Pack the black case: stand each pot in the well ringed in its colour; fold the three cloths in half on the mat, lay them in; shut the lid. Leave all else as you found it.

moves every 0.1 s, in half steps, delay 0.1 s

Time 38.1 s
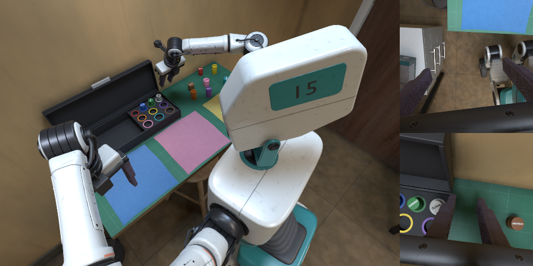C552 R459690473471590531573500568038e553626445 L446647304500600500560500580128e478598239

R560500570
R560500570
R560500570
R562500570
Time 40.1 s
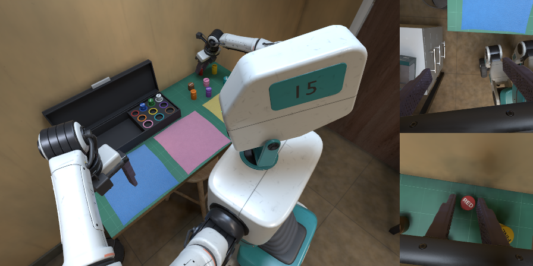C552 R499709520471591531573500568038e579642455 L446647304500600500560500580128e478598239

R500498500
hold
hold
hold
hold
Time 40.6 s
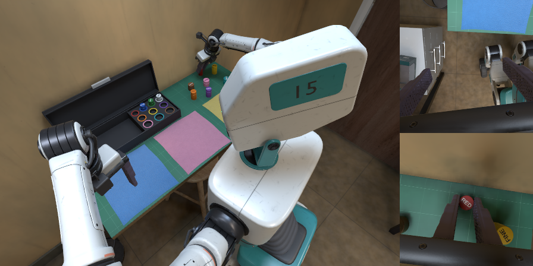C552 R499709520471591531573500568025e579642455 L446647304500600500560500580128e478598239

hold
R500500500500500500494
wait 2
R500486500
R500470500
R500452500
R499440498
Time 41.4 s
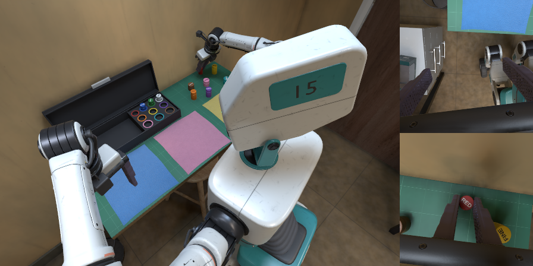C552 R499706520471591531573500568024e579641454 L446647304500600500560500580128e478598239

R497424497
R490418491e486462490
R470436468
R452464445
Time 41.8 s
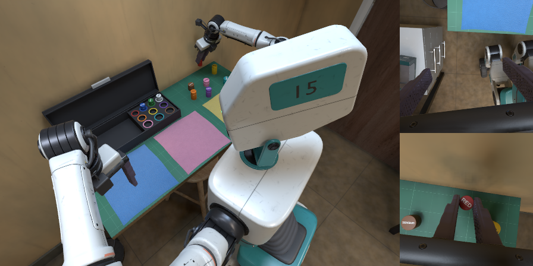C552 R498690519471591531573500568024e578635453 L446647304500600500560500580128e478598239

R439486434
R436496431
R436500429
R436500429
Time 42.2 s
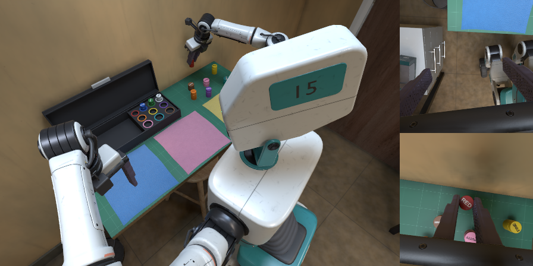C552 R488686507471591531573500568024e573630451 L446647304500600500560500580128e478598239

R436500429
R436500429e452482485
R434500430e449482481
R434500430e449486480
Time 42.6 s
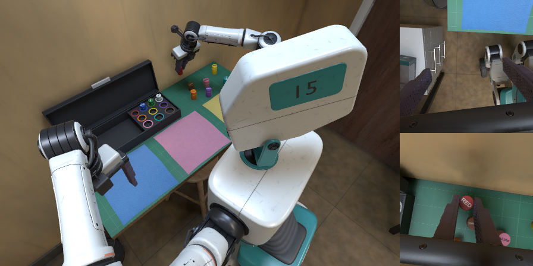C552 R472686490472591531573500568024e564627449 L446647304500600500560500580128e478598239

R436502429
R436500429
R436498429
R436498429
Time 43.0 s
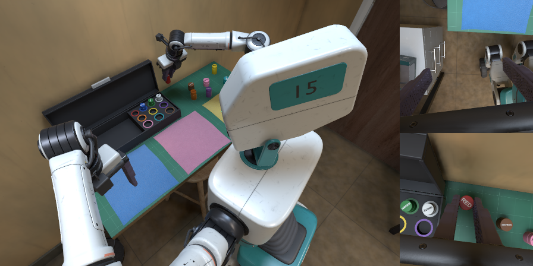C552 R458686474472591531573500568024e552625444 L446647304500600500560500580128e478598239

R436500429
R436500431
R436500429
R436500429
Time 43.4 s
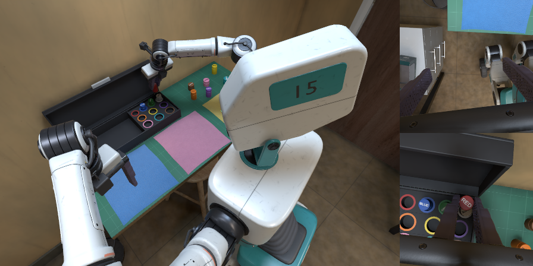C552 R444686459472591531573500568024e538624436 L446647304500600500560500580128e478598239

R436500429
R436500431
R443510437
R453524450
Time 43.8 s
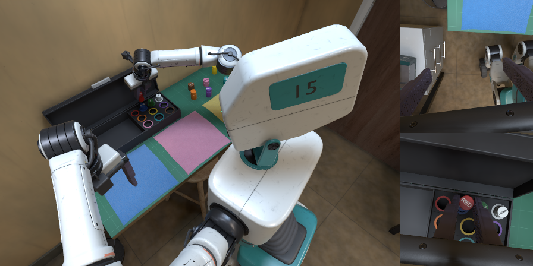C552 R430686443472591531573500568024e524627424 L446647304500600500560500580128e478598239

R471536470
R487540487
R497534497
R500522500
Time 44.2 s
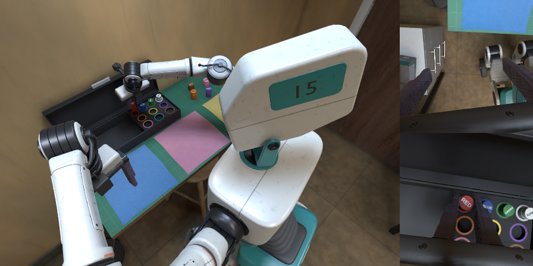C552 R423693436471591531573500568024e518631418 L446647304500600500560500580128e478598239

R500510500
hold
hold
R503504501
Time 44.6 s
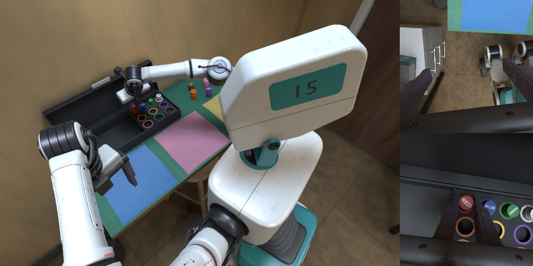C552 R423696436471591531573500568024e518633418 L446647304500600500560500580128e478598239

R503508501
R500512500
R500512500
R500514500
